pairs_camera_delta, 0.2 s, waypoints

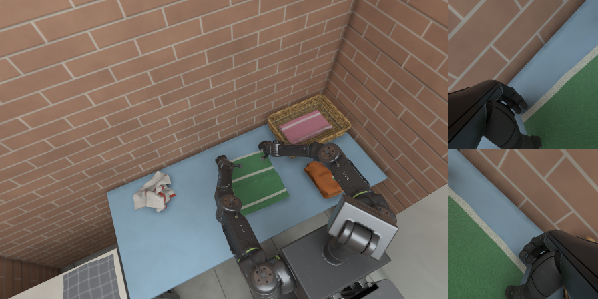R 228 18 1497, 6 50 87, -42 -77 47, 44, tips 13 11 104, 18 67 105, 3 68 105, -10 68 102, -23 70 92. L 3 90 1470, 6 49 87, 29 82 -49, 44, tips 13 -11 104, 18 -67 105, 3 -68 105, -11 -68 102, -23 -70 91. Base. Camera 1328, -7 -52 -85

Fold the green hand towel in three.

R: position x=-1 y=+2 z=+5 rotation rx=+0.1 ry=-0.4 rz=+0.2 grip=-1 index index_x=+0 index_y=+0 index_z=+0 middle middle_x=+0 middle_y=-1 middle_z=+0 ring ring_x=+0 ring_y=+0 ring_z=+0 little little_x=+0 little_y=-1 little_z=+0 | L: position x=+1 y=+3 z=+6 grip=+1 thumb thumb_x=+0 thumb_y=+0 thumb_z=+0 index index_x=+0 index_y=-1 index_z=+0 middle middle_x=+0 middle_y=+0 middle_z=+0 ring ring_x=+0 ring_y=-1 ring_z=+0 little little_x=+0 little_y=+0 little_z=+0 | base forward=+0 left=+0 turn_left=+0.0
